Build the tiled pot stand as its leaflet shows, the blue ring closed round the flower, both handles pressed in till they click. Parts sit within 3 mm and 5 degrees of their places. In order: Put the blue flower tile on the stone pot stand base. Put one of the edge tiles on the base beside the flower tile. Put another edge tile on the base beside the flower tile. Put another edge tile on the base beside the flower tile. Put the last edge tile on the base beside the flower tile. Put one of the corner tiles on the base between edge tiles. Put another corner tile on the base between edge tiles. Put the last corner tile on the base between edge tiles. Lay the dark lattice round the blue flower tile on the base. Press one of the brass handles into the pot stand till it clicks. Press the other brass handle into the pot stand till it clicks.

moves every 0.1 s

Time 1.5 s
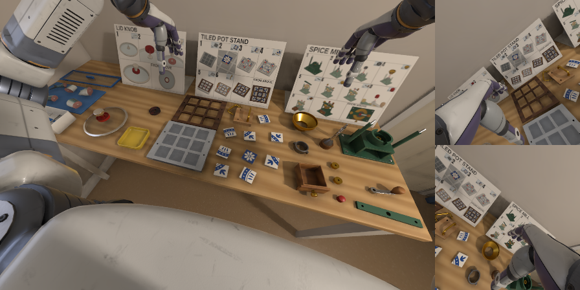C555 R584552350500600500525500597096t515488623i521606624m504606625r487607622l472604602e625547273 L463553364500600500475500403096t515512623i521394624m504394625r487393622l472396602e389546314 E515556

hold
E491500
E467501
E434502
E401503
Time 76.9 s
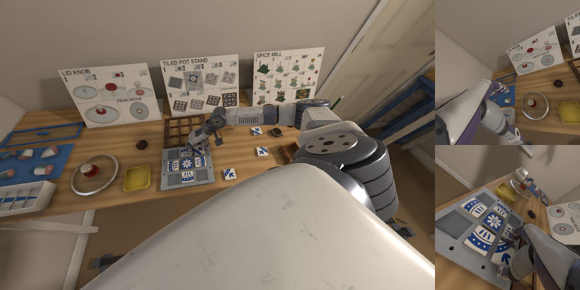C557 R475656344500600500402499481051t516512624i524577625m507577626r490543556l478542551e576587338 L375552288500600500559500419096t515512623i521394624m504394625r487393622l472396602e367545200 E465557

Ri500502500m500502500
hold
R500495500
R500486500
R507480504500503500500t500501500i500501500m500502500r500498502l500499502
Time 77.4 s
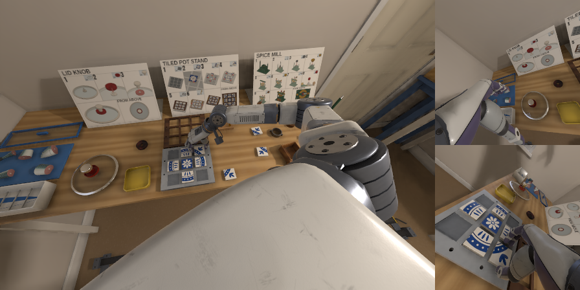C557 R475652345499600500402499481052t516512624i524579625m507578626r490543556l478542551e577586339 L375552288500600500559500419096t515512623i521394624m504394625r487393622l472396602e367545199 E465557

R519482509500510500500t500502500r500499504l500499503
R532488514500517499500r500498507l501497504
R541493517500522500500t499501500r500499506l501499505
R546496520500525500500t499501500r500500504
R546499520500525500500r500500502l500500503
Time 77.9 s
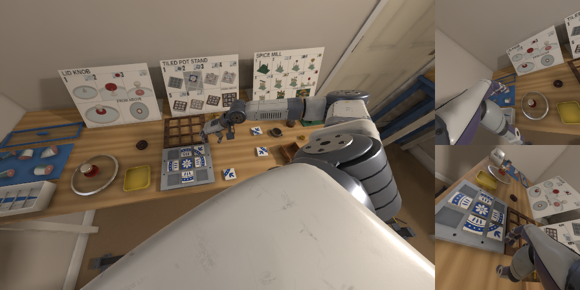C557 R494647354500600500402500517051t515513624i524579625m507580626r490541563l479540557e592575334 L375552288500600500559500419096t515512623i521394624m504394625r487393622l472396602e367545200 E465557

R546500520500525500500r500500502
R545500520500525500500l500500502
R546500520500525500500r500500502
R546500520500525500500r500499501
R546500520500525500500
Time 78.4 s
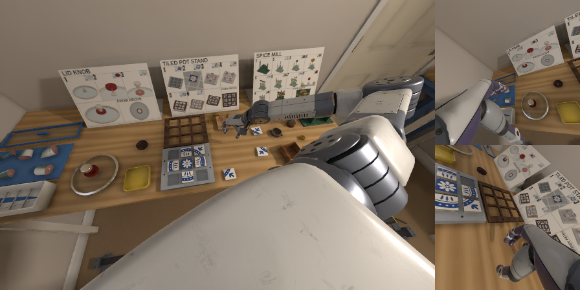C557 R518647364500600500419499559051t515514624i524579625m507580626r490540566l478539559e606560326 L375552288500600500559500419096t515512623i521394624m504394625r487393622l472396602e367545200 E465557

R546500521500525500500
R546500521500525499500
R545500520500525499500
R545503520500526500500
R545508520500525500500
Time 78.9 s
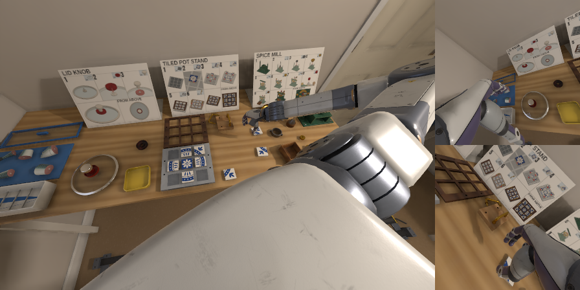C557 R543648376500600500454500589051t515514624i524579625m507580626r490540566l478539559e610548322 L375552288500600500559500419096t515512623i521394624m504394625r487393622l472396602e367545200 E465557

R540511517500522500500
R530513513500517500500
R518511508500511500500
R508506503
hold
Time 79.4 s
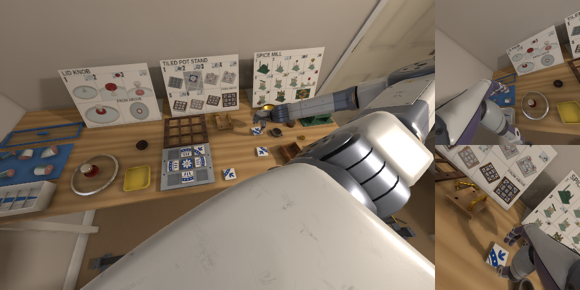C557 R554652381500600500474500597051t515514624i524579625m507580626r490540566l478539559e610548322 L375552288500600500559500419096t515512623i521394624m504394625r487393622l472396602e367545199 E465557

hold
hold
hold
R499510500t500494500i499506500m500506500
R499519500i499507500
R500521500
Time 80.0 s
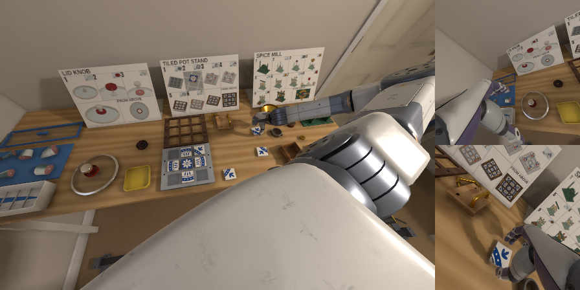C557 R554657381500600500474500597061t515509624i523585625m507585626r490540566l478539559e610551323 L375552288500600500559500419096t515512623i521394624m504394625r487393622l472396602e367545200 E465557

R501515500i500502500
R500508500t500499500
hold
hold
hold
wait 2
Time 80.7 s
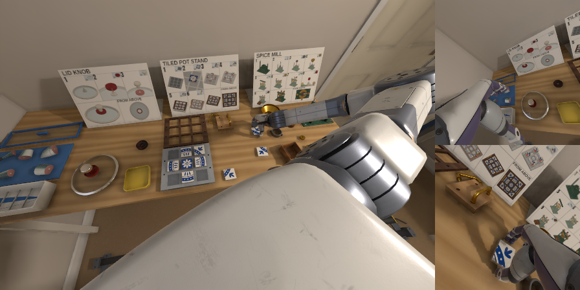C557 R554660381500600500474500597064t515508624i523586625m507586625r490540566l478539559e609554323 L375552288500600500559500419096t515512623i521394624m504394625r487393622l472396602e367545200 E465557

Rt500512500i500489500m500488500
Ri500488500
Rt500512500i500489500m500488500
Rt501500500i500500499m500499500
Rt501505499i500499499m500498498r500500499
Rt501510498i500497499m499497498r500500497l501500497
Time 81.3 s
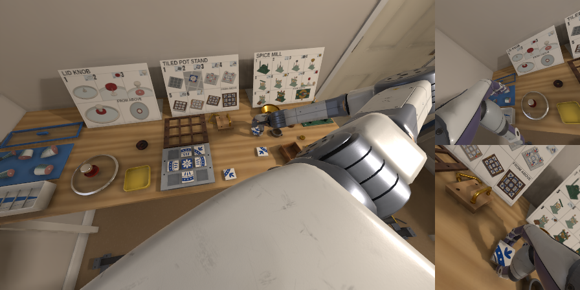C557 R554660381500600500474500597050t515513625i524578625m507578626r490540566l478539559e609554323 L375552288500600500559500419096t515512623i521394624m504394625r487393622l472396602e367545200 E465557

Rt501512499m499495499
Rt500512499i499494500m500494499r500500497
R500494500m500493499r500500497l501500498
R500485500l500500498
R493478497500497500500r500500497l500500498
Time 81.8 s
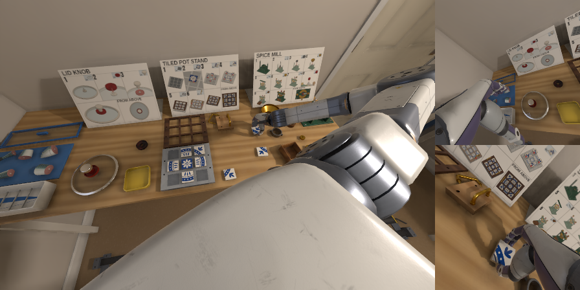C557 R554657381500600500474500597048t515515624i523578625m506577625r490540561l479540555e610552323 L375552288500600500559500419096t515512623i521394624m504394625r487393622l472396602e367545199 E465557

R480475493500493500500
R467478488500488500500t500512498r500501497l500501498
R456484484499483500500
R450491482499481500500
R449497482500480500500r500501498l500501498
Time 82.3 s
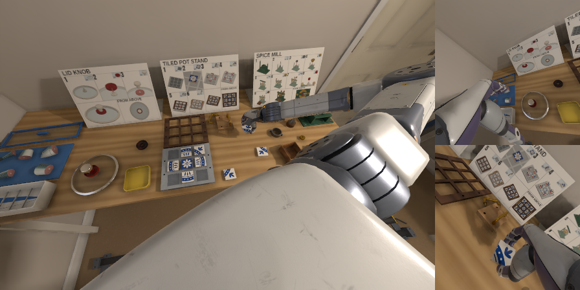C557 R536648374500600500452500588048t515515624i523578625m506577625r490540558l479541553e609552323 L375552288500600500559500419096t515512623i521394624m504394625r487393622l472396602e367545200 E465557

R449500482500480500500
R448500482500480501500e486528511
R447500481500480501500i500494499r499502499e483527513
R447500481500480500500
R447500480500480500500
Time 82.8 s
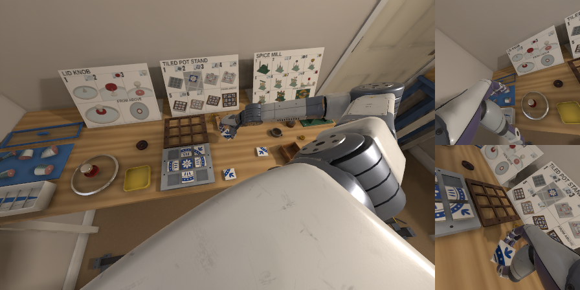C557 R508648364500600500424500565048t515515624i524577625m506577625r490542556l478541551e601567329 L375552288500600500559500419096t515512623i521394624m504394625r487393622l472396602e367545200 E465557

R448500481500480500500
R449500482500480500500
R448499482500480501500
R448499481500480501500
R448500481500480500500
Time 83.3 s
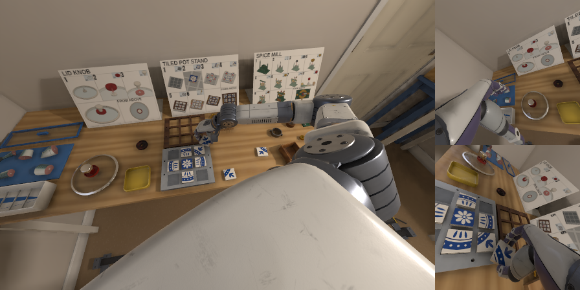C557 R481648353500600500405500533048t514515624i524577625m506577625r490543556l478541551e584582337 L375552288500600500559500419096t515512623i521394624m504394625r487393622l472396602e367545200 E465557

R448500481500480500500
R447500481500480500500
R448502482500480500500e450511513
R449506482500481500500e449509510
R454509484500483501500
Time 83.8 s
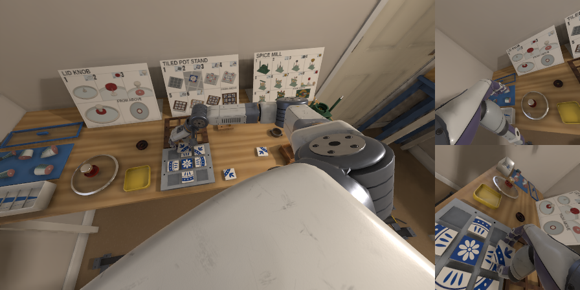C557 R453649343501600500400501496048t514515624i524577625m506577625r490543556l478541551e558589343 L375552288500600500559500419096t515512623i521394624m504394625r487393622l472396602e367545200 E465557

R463511486500486501500
R477509491500491501500
R490505496
hold
hold
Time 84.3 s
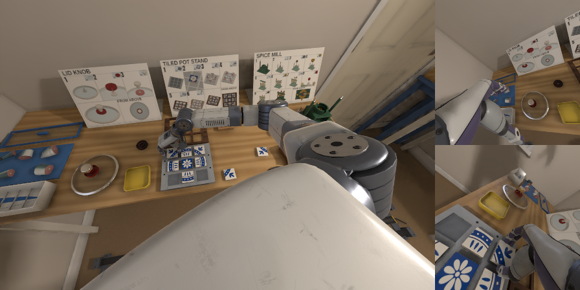C557 R442653339500600500402500482048t514515624i524577625m506577625r490543556l478541551e547592343 L375552288500600500559500419096t515512623i521394624m504394625r487393622l472396602e367545200 E465557

hold
hold
R500503500
R501506499
R501507499
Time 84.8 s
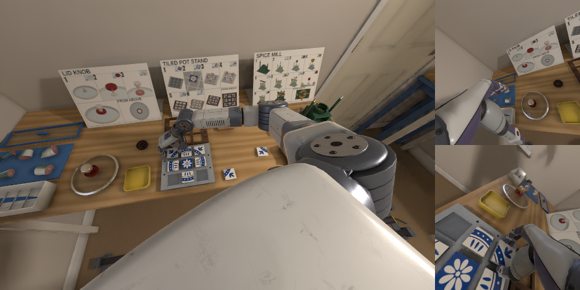C557 R443654339500600500402500482048t514515624i524577625m506577625r490543556l478541551e547593343 L375552288500600500559500419096t515512623i521394624m504394625r487393622l472396602e367545200 E465557

R501505500
hold
hold
R500500500
hold
hold
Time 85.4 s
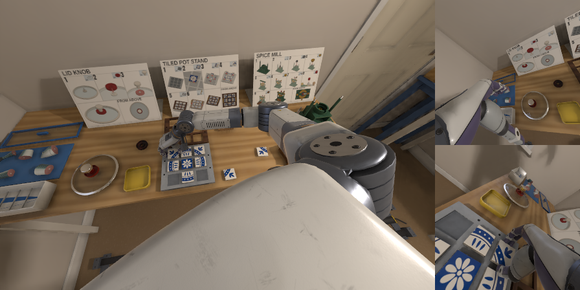C557 R443656339500600500402500482048t514515624i524577625m506577625r490543556l478541551e547593342 L375552288500600500559500419096t515512623i521394624m504394625r487393622l472396602e367545199 E465557

hold
hold
R499500500500501500500
hold
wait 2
Rt501506500i500497500m500497500
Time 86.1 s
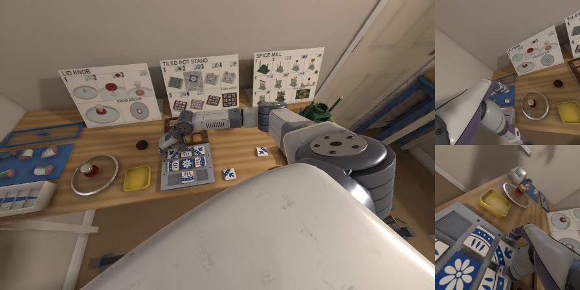C557 R442656338500600500401500483048t514515624i524577625m506577625r490543556l478541551e547593342 L375552288500600500559500419096t515512623i521394624m504394625r487393622l472396602e367545199 E465557

Rt501500500i500499500m500499500
Rt500498500i500502500m500502500
hold
R501495500
R501485500
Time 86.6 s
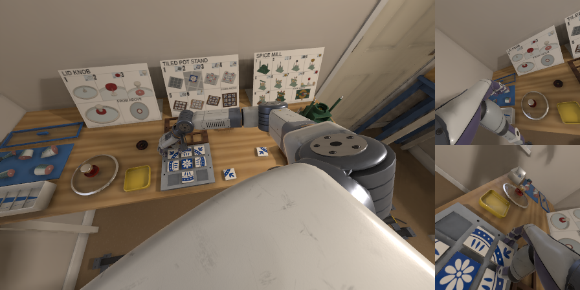C557 R443654339500600500401500483052t515513624i524579625m506579626r490543556l478541551e547593342 L375552288500600500559500419096t515512623i521394624m504394625r487393622l472396602e367545199 E465557

R508480500m500501500r500499502l500499501
R522483500t500501500r500499504l500499503
R538488502500501500500r500497505l501497504
R548493503r500499506l501499505
R552496503500501499500
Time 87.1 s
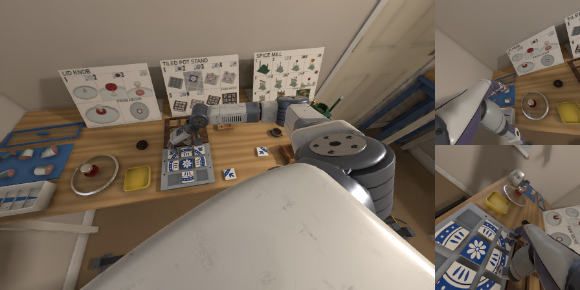C557 R457647339500600500401500484051t515513624i524579625m506580626r490540561l479539555e562588343 L375552288500600500559500419096t515512623i521394624m504394625r487393622l472396602e367545199 E465557

R552498503500501499500r500500504l500500503
R552500502500502500500e547477491
R552500503r500500502l500500502
R553500503499501500500
R553500503499501499500r500500501
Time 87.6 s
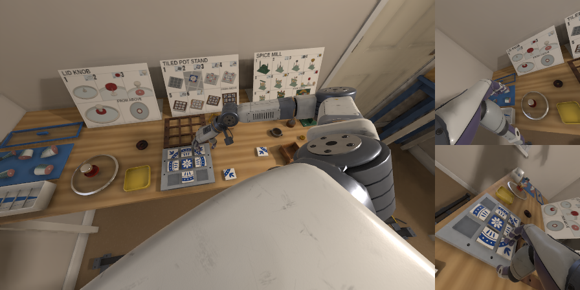C557 R485646341500600500401500487051t515514624i524579625m506580626r490540565l478539559e587576338 L375552288500600500559500419096t515512623i521394624m504394625r487393622l472396602e367545200 E465557

R553501503500501499500
R552500503500501500500
R553500503500502500500
R552500503
R553501503499501499500
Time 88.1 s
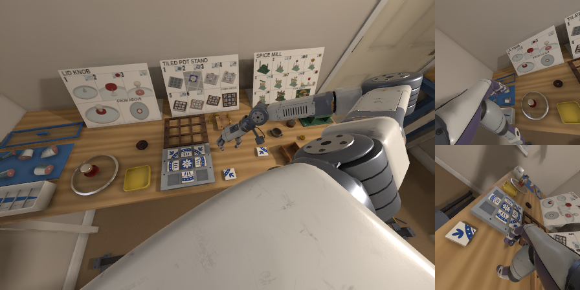C557 R515646343500600501401500489051t515514624i524579625m506580626r490540566l478539559e605559328 L375552288500600500559500419096t515512623i521394624m504394625r487393622l472396602e367545200 E465557

R553500503499502499500
R553500503
R553500503500501500500
R552504503500501500500
R552508503500501500500
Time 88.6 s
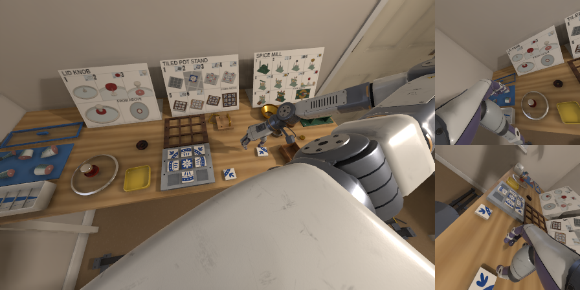C557 R544647345500600500400500492051t515514624i524579625m506580626r490540566l478539559e613542318 L375552288500600500559500419096t515512623i521394624m504394625r487393622l472396602e367545200 E465557

R545511503500501500500
R535513503
R523511501
hold
R502501500
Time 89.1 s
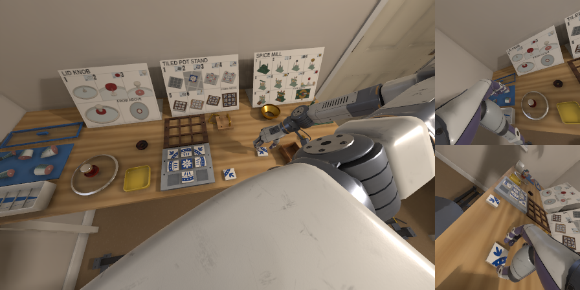C557 R557652346500600500400500493051t515514624i524579625m506580626r490540566l478539559e615540315 L375552288500600500559500419096t515512623i521394624m504394625r487393622l472396602e367545199 E465557

hold
hold
hold
R499510500t500494500i500507500m500506500
R499520500500501500500
R499520500
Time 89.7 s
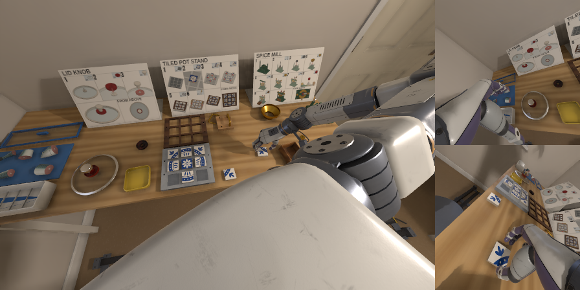C557 R557656346500600500400500493060t515510624i524584625m506584626r490540566l478539559e614543317 L375552288500600500559500419096t515512623i521394624m504394625r487393622l472396602e367545200 E465557

R500515500
R500508500
R500503500
hold
hold
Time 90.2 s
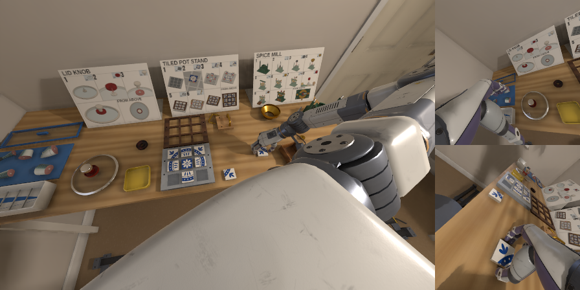C557 R556660346500600500400500494063t515508624i524586625m506586626r490540566l478539559e613545318 L375552288500600500559500419096t515512623i521394624m504394625r487393622l472396602e367545200 E465557

Rt500508500i500494500m500494500
Rt500514500i500488500m500488500
Ri500488500m500488500
Rt500506500i500489500m500489499
Rt501503500i499500500m500499499
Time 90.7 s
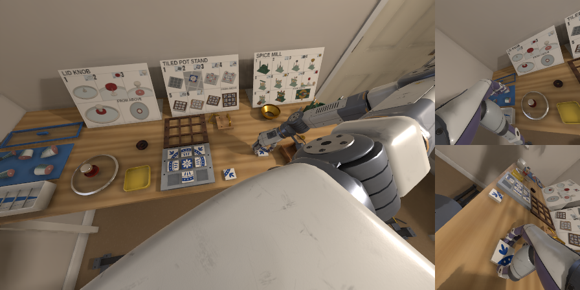C557 R556660346500600500400500494048t514513625i524576626m507577626r490540566l478539559e613545318 L375552288500600500559500419096t515512623i521394624m504394625r487393622l472396602e367545200 E465557

Rt501509499i499500500m500499499r500500498l501500498
Rt502515498i499499499m500498498r500500497
Rt501513498l501501497
R500498500t501512498i500493499m499492498r500500497
R500490500i500492499r500500497l501500498
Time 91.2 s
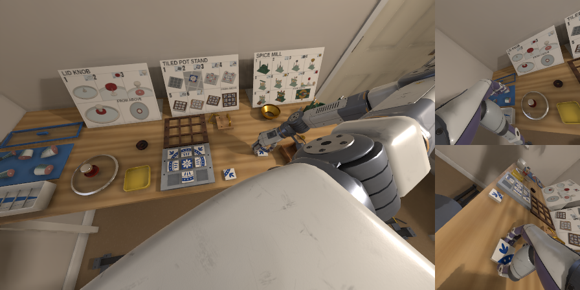C557 R556659346500600500400500494048t515516624i524579625m506579625r490540562l479540556e613545318 L375552288500600500559500419096t515512623i521394624m504394625r487393622l472396602e367545199 E465557

R498481499500498500500l500500498
R488475494500492500500m500493499r500500497l500500498
R475474489500485500500
R462481484500477500500i499494500r500501497l500501498
R454490480499471500500
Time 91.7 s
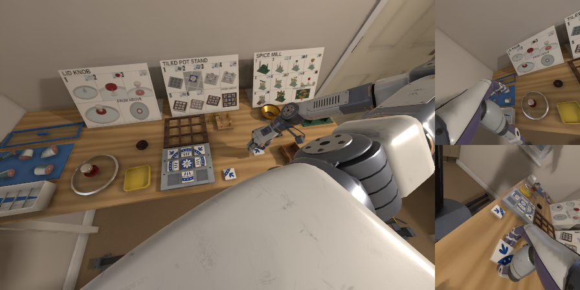C557 R545648341500600501405500468048t515516624i524578625m506578625r490541558l479541553e614542317 L375552288500600500559500419096t515512623i521394624m504394625r487393622l472396602e367545200 E465557

R450496478499468500500
R449498479500468500500t500513498i500494499r500501498l500501498
R448499478500467500500
R449500477500467500500e466543530
R449500477500468500500r499502499e459540531
